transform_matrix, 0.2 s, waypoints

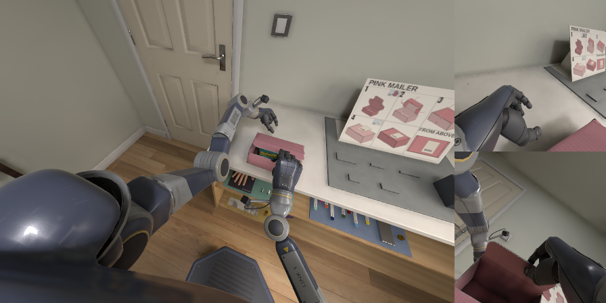R 488 -19 171, 96 10 -26, 26 3 97, 0, tips 15 42 124, 17 54 125, 6 45 63, -10 43 56, -22 42 51. L 724 31 88, -10 -67 -73, -99 15 0, 26, tips 15 -18 125, 15 -75 126, 7 -44 74, -10 -41 66, -21 -39 59. Base. Head 22 50. Camera 105 29 587, 59 24 -77, 38 -93 0
right matrix: -0.110 0.258 0.960 0.488 0.994 0.032 0.105 -0.019 -0.004 0.966 -0.260 0.171; gripper: 0.000; thumb: 0.015 0.042 0.124; index: 0.017 0.054 0.125; middle: 0.006 0.045 0.063; ring: -0.010 0.043 0.056; little: -0.022 0.042 0.051
left matrix: -0.109 -0.989 -0.103 0.724 -0.727 0.150 -0.671 0.031 0.678 0.001 -0.735 0.088; gripper: 0.026; thumb: 0.015 -0.018 0.125; index: 0.015 -0.075 0.126; middle: 0.007 -0.044 0.074; ring: -0.010 -0.041 0.066; little: -0.021 -0.039 0.059
base: 0.000 0.000 0.000
head: 0.388 0.872

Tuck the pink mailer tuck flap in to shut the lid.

right matrix: -0.121 -0.066 0.990 0.473 0.993 -0.012 0.120 -0.016 0.004 0.998 0.067 0.140; thumb: 0.017 0.061 0.116; index: 0.020 0.033 0.116; middle: 0.006 0.045 0.062; little: -0.021 0.040 0.052
left matrix: -0.115 -0.988 -0.103 0.711 -0.733 0.154 -0.663 -0.041 0.671 -0.001 -0.742 0.066; ring: -0.010 -0.041 0.065
base: 0.000 0.001 0.000
